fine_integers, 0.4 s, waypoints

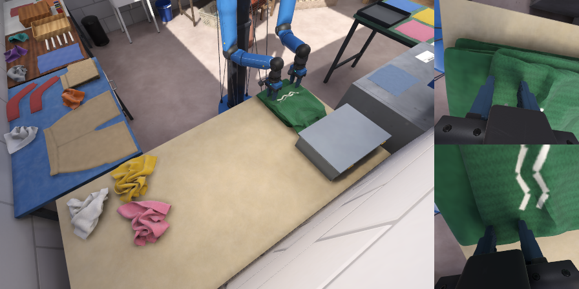R 416 -110 878, 8 0 -100, 100 1 8, 38. L 412 84 878, 9 0 -100, 100 1 9, 39. Base. Camera 1033 -829 1792, -47 23 -85, 52 85 -6
41644,-11000,87840,21675,21899,931,3803,41208,8370,87838,21678,21854,957,3893,0,0,0

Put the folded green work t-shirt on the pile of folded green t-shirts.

39288,-10956,87719,21226,21436,1804,4203,38690,8195,87725,21238,21413,1848,4193,15,0,0
